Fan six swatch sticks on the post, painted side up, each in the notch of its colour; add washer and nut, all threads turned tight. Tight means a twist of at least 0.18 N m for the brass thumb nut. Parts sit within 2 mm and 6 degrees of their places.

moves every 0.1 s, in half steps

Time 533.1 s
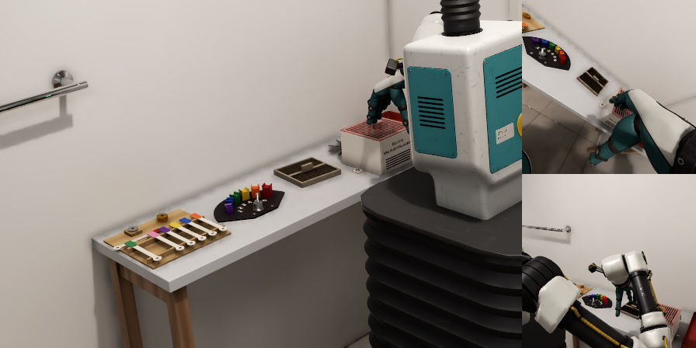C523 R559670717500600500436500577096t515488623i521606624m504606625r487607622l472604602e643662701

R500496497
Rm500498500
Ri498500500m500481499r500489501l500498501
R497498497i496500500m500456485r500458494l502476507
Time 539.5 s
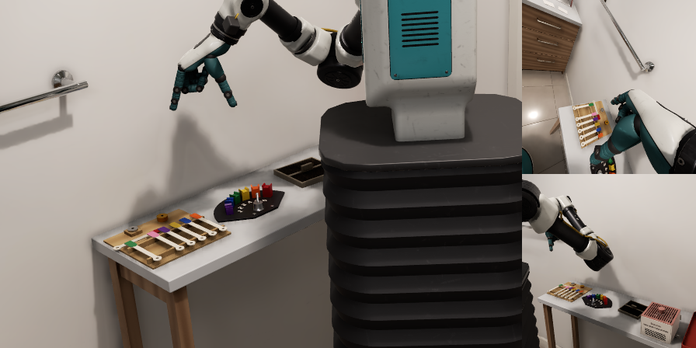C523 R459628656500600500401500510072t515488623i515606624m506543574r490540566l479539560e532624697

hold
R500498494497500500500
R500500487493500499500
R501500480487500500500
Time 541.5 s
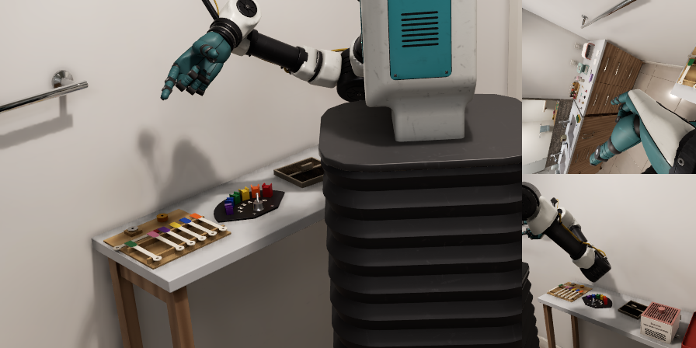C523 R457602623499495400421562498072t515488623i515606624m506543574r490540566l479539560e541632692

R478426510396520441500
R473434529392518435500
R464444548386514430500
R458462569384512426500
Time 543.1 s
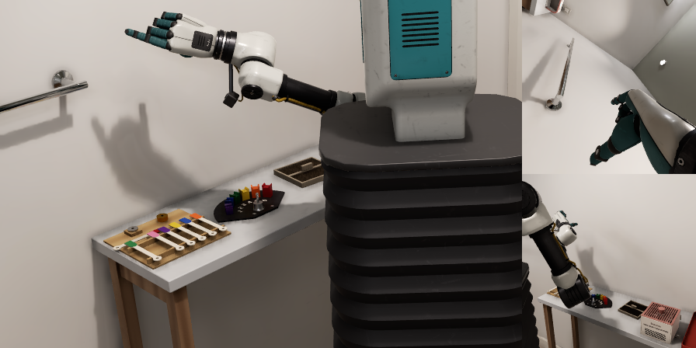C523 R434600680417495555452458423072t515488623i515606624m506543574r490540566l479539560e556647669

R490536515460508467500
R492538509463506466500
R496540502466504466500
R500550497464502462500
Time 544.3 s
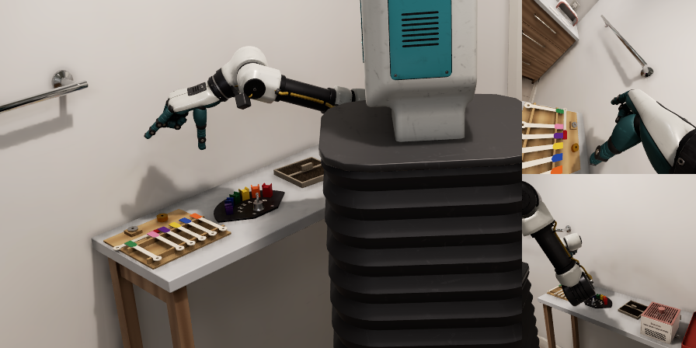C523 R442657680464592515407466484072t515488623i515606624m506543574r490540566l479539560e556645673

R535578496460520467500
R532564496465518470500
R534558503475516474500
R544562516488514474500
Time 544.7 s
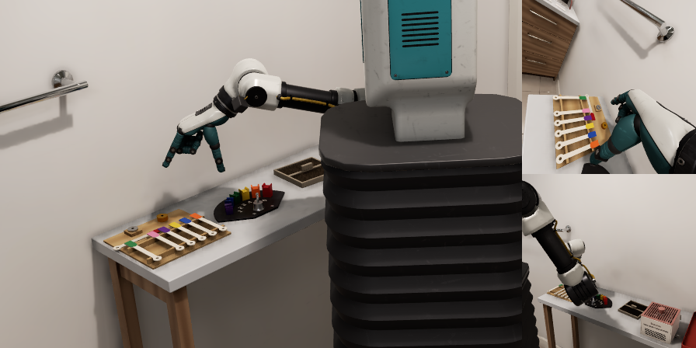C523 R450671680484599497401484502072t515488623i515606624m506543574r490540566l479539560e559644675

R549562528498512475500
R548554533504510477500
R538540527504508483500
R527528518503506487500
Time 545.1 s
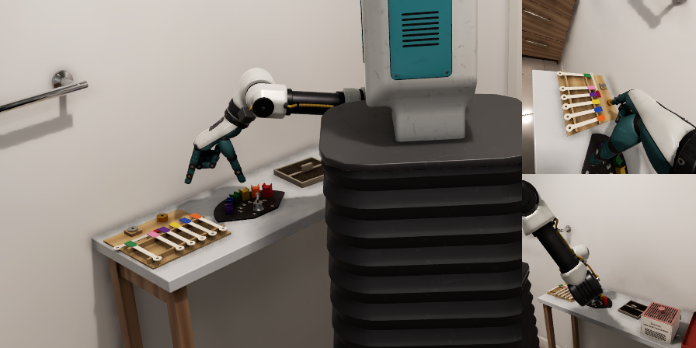C523 R459682686498600499400498508072t515488623i515606624m506543574r490540566l479539560e563642677

R515514510
hold
hold
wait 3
R498496496
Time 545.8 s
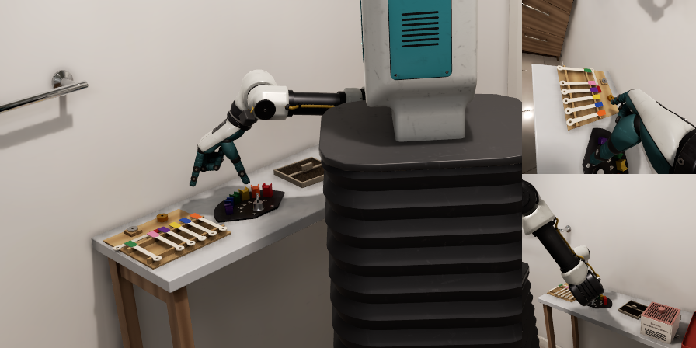C523 R460683687500600500400500509072t515488623i515606624m506543574r490540566l479539560e564641678

hold
R498496496
hold
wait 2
R494500495501496498500t500511502i500489502
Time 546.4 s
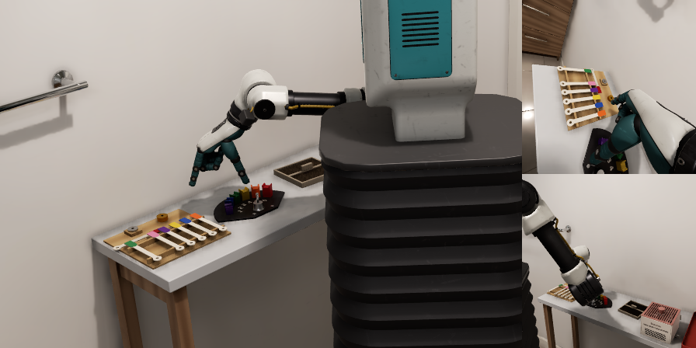C523 R460683687500600500400500509071t515488623i515605624m506543574r490540566l479539560e564642678

R488504490501490498500t500512501
R479508482500480500500t500513501i500487500
R471514476500472500500t500509496i500489492
R459522465500460500500t500510491i500489488
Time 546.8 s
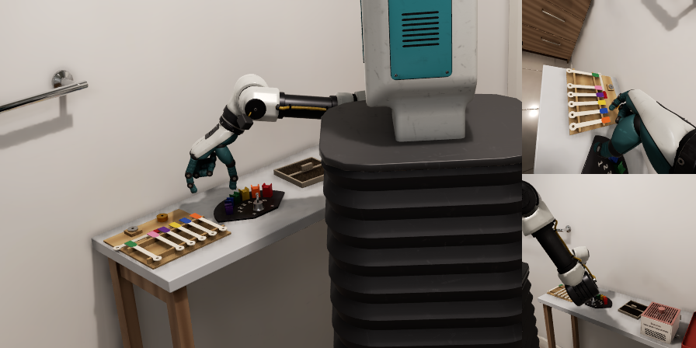C523 R456685683500600500400500494044t515505623i515585621m506543574r490540566l479539560e559644675

R449528458500452500500t501512483i501489484
R439532448500442500500t501509486i501490489
R433534446500438500500t501511491i501490495
R439532448500442500500t501511497i501491499
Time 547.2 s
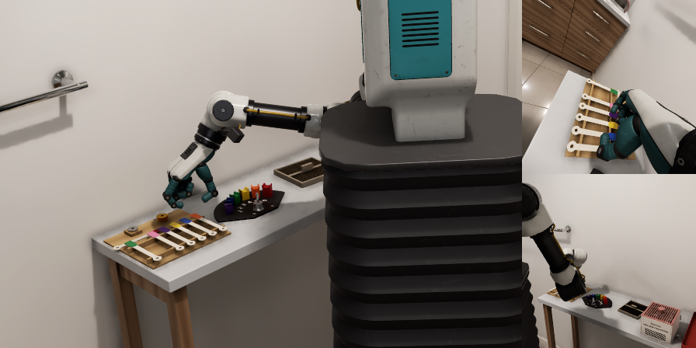C523 R444692674501600500410501456024t517519607i517572608m506543574r490540566l479539560e543647668

R451528459502452501500t500510499i501488500
R466524469502464501500t501509500i501495500
R478518479502476501500i501495500
R489510488500488500500t500505500
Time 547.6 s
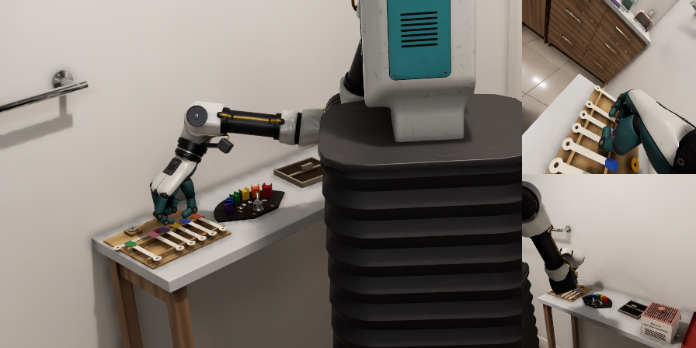C523 R437698668501600501422501437009t518530607i518564608m506543574r490540566l479539560e530647662

R495506493500494500500t499496499i500496499
Rt500504496i502489495m500500498r500501498l500500498
Rt500502500i500499500m500501500r500501500l501500500
Rm500500501r500500501
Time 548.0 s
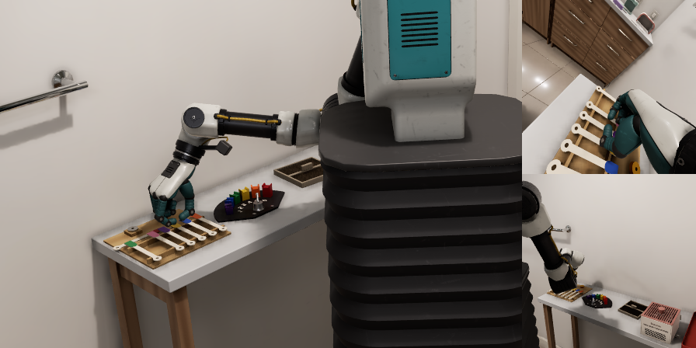C523 R437698668501600500423501436003t517532606i519558607m506544573r490541565l479539559e529646662

Rl500500501
hold
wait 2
R503498500
hold
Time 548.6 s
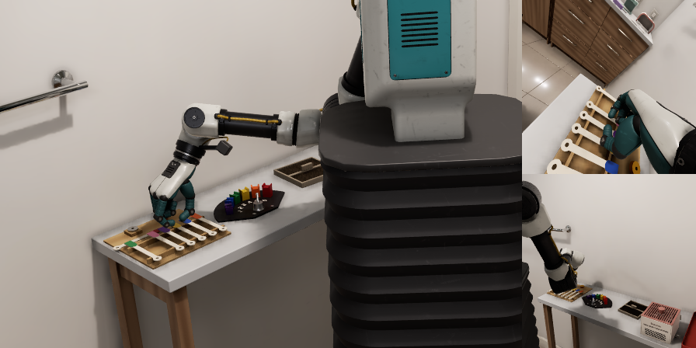C523 R437698668501600500423501436005t517532607i518561608m506543574r490540566l478539560e529646662

hold
hold
R501502498
R501512496
R500532494499500502500
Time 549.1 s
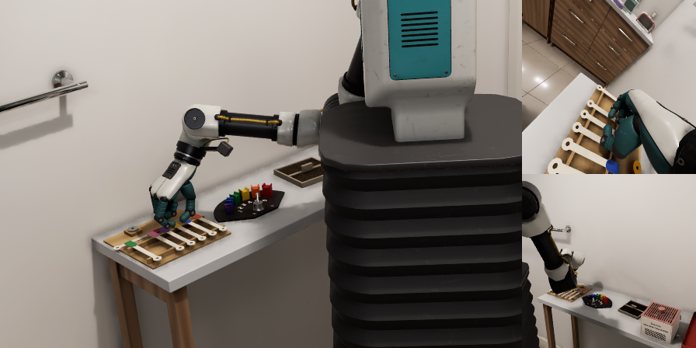C523 R437700668501600500423501436005t517532607i518561608m506543574r490540566l478539560e529647662

R500544494
R500536497
R500518497
R500504497
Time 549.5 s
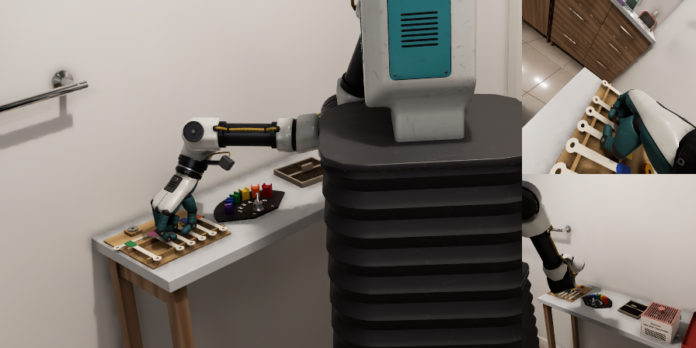C523 R437707668500600500423500436005t517532607i518561608m506543574r490540566l478539560e528647660

R501500498
hold
hold
Ri499501500
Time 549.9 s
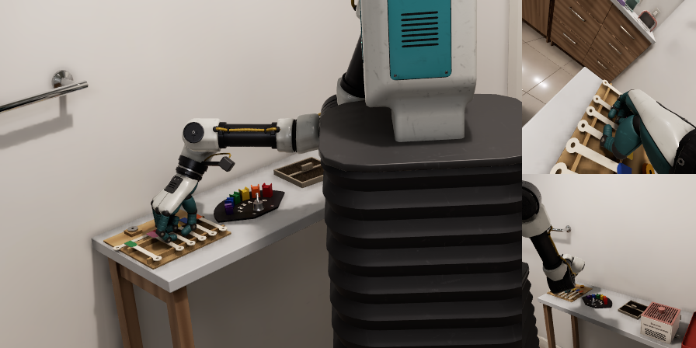C523 R437707668500600500423500436005t517532607i518561608m506543574r490540566l478539560e528647660

hold
Rt500502500i500498500
Rt500505500i500495500
hold
R500498497i500495500
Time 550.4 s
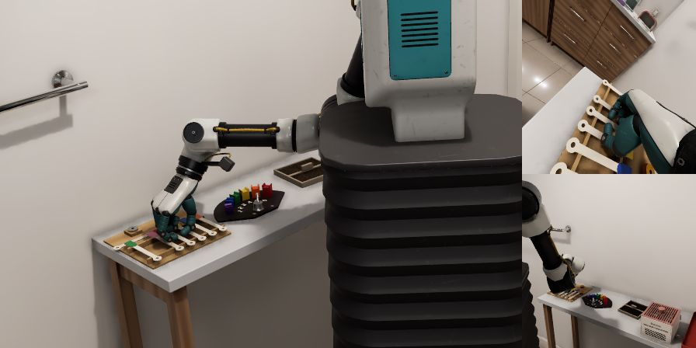C523 R437707668500600500423500436000t517536607i518558608m506543574r490540566l478539560e528647660

Rt500497500i500499500
Rt501499498i501498498m500500498r500500498l500500499
Rm500500497r500500497l501500497
Rt500502499i500497499m500500497r500500497
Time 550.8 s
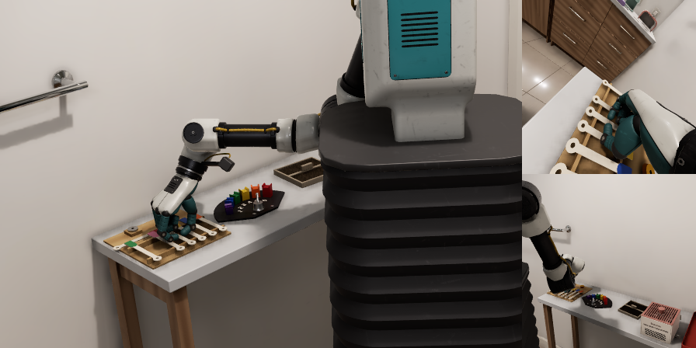C523 R437707668500600500423500436001t518534606i519557607m506543572r490540564l479539558e528647660

Ri500498500m500500497r500500497l501500497
Rl500501498
Rm500501498r500501498
Ri500498499
hold
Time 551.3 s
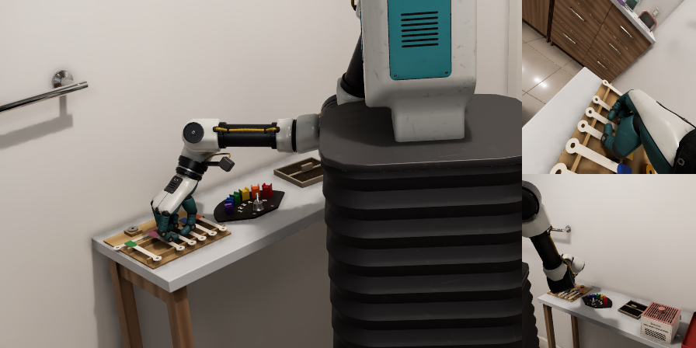C523 R437707668500600500423500436001t517534606i519556608m506544569r490541561l479540555e528647660

R501496498
R501490498
R501482498
R503468500500498500500
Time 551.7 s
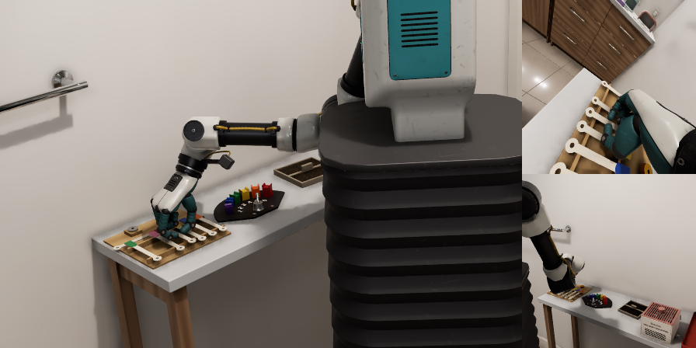C523 R437705668500600500423500436001t517534606i519556608m506544569r490541561l479540555e528647660

R509458508500492500500
R525454523500478500500
R543458542502462501500
R559470557500448500500
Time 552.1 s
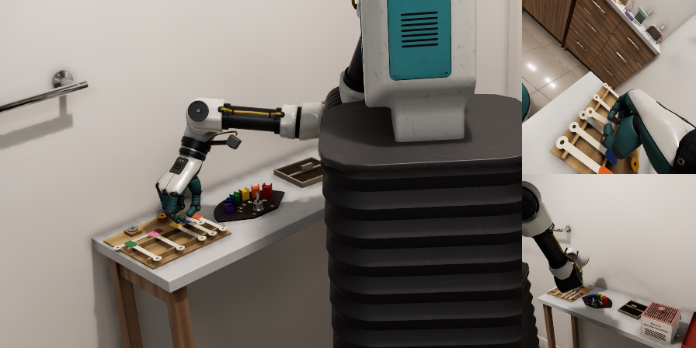C523 R443697673499600500436500423001t517534606i519556608m506544569r490541561l479540555e531645667

R567482567500440500500
R569492571500436500500
R571496570500436500500
R570498569500436500500
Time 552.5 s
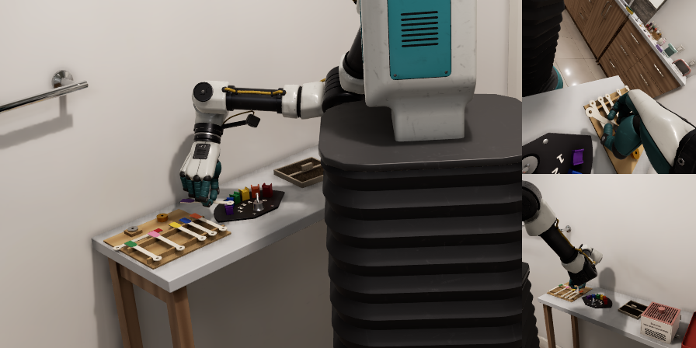C523 R456696688499600500474500403001t517534606i519556608m506544569r490541561l479540555e532638681

R568498568501438498500
R559498560501444498500
R549500547500456497500
R535500532498468499500
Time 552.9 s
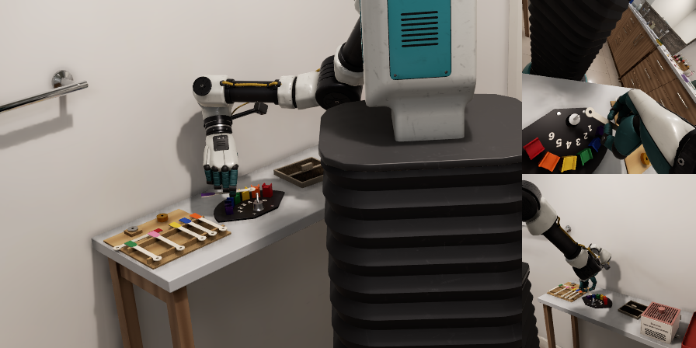C523 R467697699500600500509500400001t517534606i519556608m506544569r490541561l479540555e529634686

R526502522500478500500
R514502512500488500500
R506502505501494498500
R503500500
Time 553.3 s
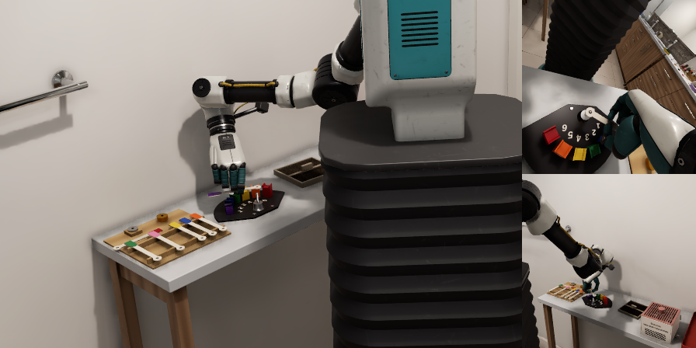C523 R470698702500600499517499402001t517534606i519556608m506544569r490541561l479540555e528633686

hold
hold
hold
R501500496502502501500
R501504493
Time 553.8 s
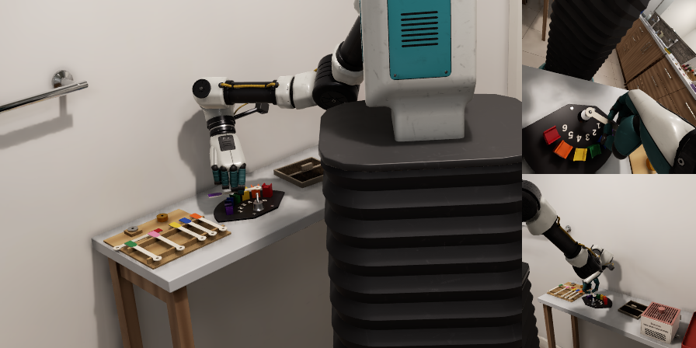C523 R470698702500600500517500401001t517534606i519556608m506544569r490541561l479540555e528633686

R502504491500504500500
R501504493
R500502494
R500502494
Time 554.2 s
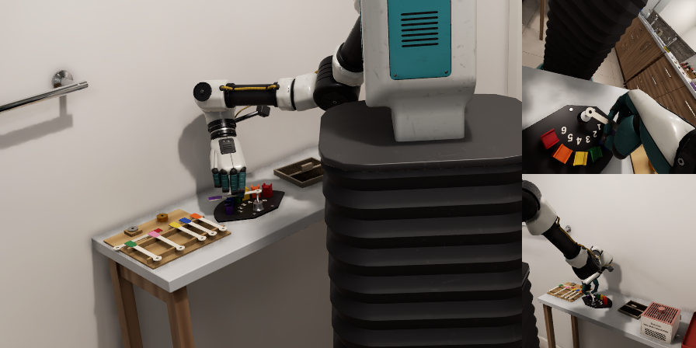C523 R470700701500600500515500401001t517534606i519556608m506544569r490541561l479540555e528634685

R500502494
R501502496
R501500496
R501500498
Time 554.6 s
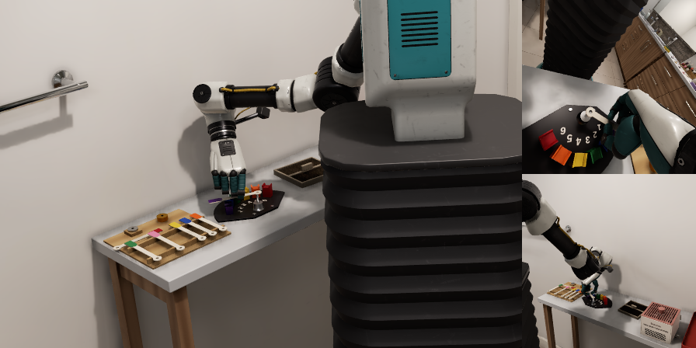C523 R470701700500600500515500401001t517534606i519556608m506544569r490541561l479540555e528634685

hold
R502498501
R500498500
hold
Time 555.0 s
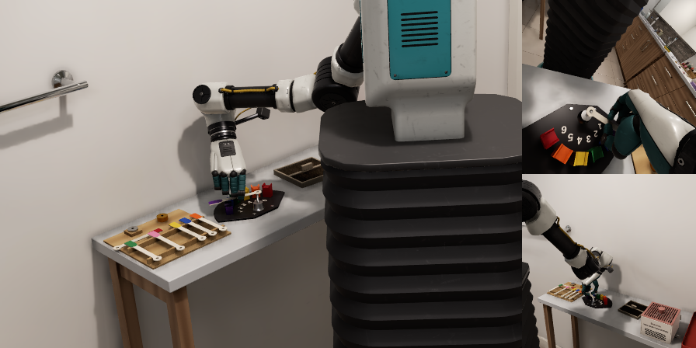C523 R469701701500600500515500401001t517534606i519556608m506544569r490541561l479540555e528634685

R500498494
hold
R503498497
hold
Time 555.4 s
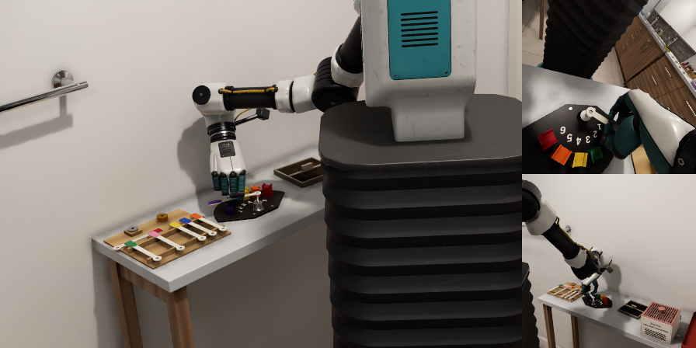C523 R469701700500600500515500401001t517534606i519556608m506544569r490541561l479540555e527634685

hold
hold
R501502498
R501508498
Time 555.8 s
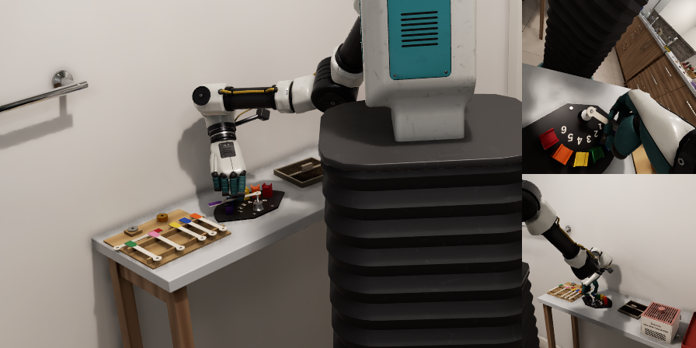C523 R470702700500600500515500401001t517534606i519556608m506544569r490541561l479540555e527634684

R503512497
R500512497
R500510497
R500508497
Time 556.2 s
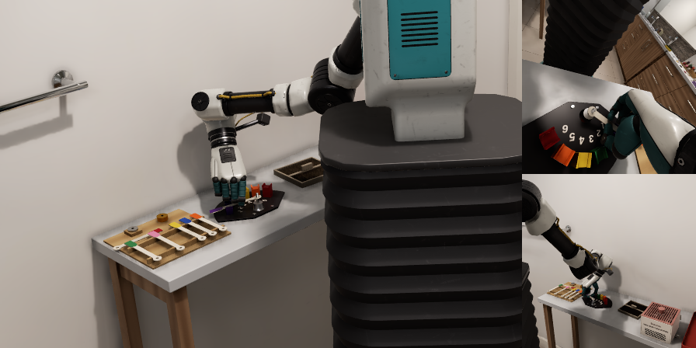C523 R469705700500600500515500401001t517534606i519556608m506544569r490541561l479540555e525634683

R501504498
R501502498
hold
hold
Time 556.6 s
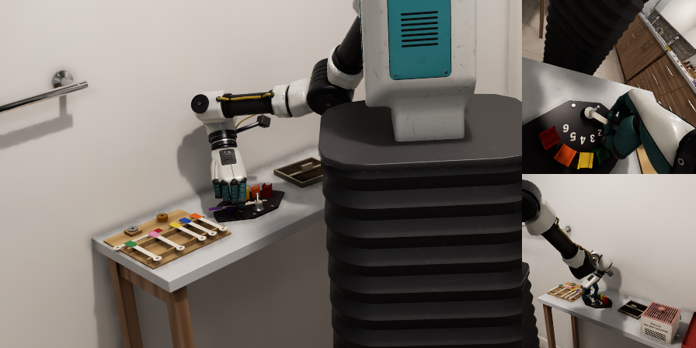C523 R469706700500600500515500401001t517534606i519556608m506544569r490541561l479540555e525634683

hold
Ri500499500
Rt500500499i500499500
Rt500498500i500502500
